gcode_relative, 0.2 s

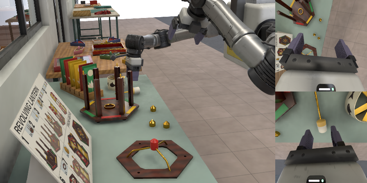R 545 -184 95, 11 1 -99, 16 -99 0, 54. L 402 194 350, 23 -54 -81, -97 -4 -24, 94. Base. Camera 744 1251 548, -14 -93 -35, -99 17 -3

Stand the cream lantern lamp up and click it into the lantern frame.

T1 G91 G1 X-0.7 Y-0.2 Z-6.5 A-0.5 B4.1 C0.0 S54.0
